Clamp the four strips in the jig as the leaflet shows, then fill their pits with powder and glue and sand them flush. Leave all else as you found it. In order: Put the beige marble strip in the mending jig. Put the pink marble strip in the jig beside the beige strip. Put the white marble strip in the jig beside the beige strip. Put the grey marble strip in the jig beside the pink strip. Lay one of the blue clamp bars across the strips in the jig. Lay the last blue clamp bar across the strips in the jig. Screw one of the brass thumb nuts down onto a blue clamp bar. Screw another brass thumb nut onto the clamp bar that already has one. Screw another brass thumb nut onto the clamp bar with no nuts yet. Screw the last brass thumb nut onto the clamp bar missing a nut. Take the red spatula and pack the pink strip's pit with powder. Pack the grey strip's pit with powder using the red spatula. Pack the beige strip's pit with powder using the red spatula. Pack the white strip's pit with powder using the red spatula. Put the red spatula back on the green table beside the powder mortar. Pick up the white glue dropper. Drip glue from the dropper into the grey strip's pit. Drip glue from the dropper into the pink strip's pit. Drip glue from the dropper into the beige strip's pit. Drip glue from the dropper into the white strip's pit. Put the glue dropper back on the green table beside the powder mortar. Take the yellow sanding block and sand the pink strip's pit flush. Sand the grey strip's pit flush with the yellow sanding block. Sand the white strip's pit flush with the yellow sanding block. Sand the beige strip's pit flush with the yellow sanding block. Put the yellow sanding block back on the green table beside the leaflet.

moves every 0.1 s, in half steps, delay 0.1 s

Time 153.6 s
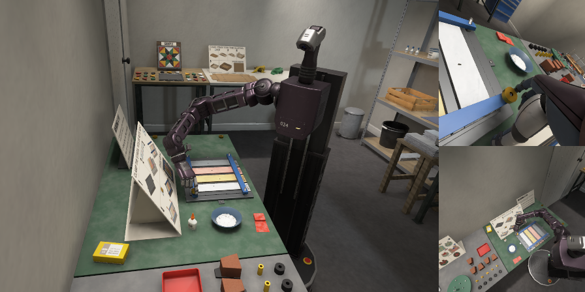C527 R479679497501600499566499425052t512498604i515589603m505536562r491534556l482533550e486620572

R483498540i497492501
R506500545i499490502
R528500534i501491502
R542500517i503495501
R542498491i502500500
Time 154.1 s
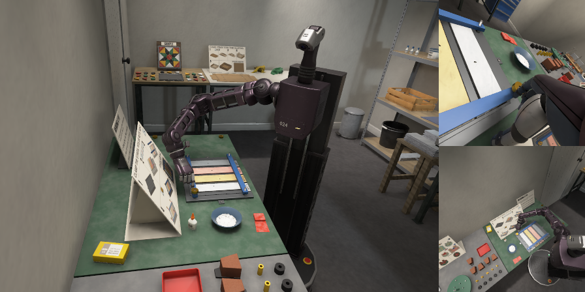C527 R480679505500600499566500425047t512498604i511579605m505536562r491534556l482533550e487617578

R534500472e497502487
R514498460i500506500
R496498454i499508499
R475498464i498509499
R459500479i495504499
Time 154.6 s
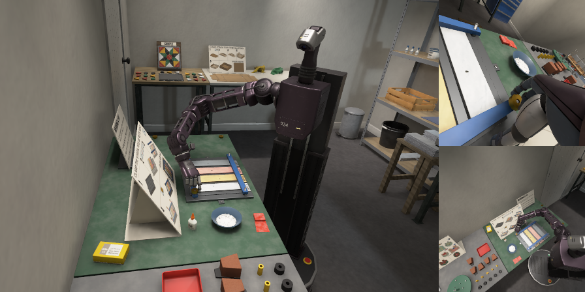C527 R483679497500600500567500425050t512498604i515584605m505536562r491534556l482533550e486619573

R457500507i497500500
R466500528i497496501
R486500540i499494501
R507498540i500494501
R529498528i502495501
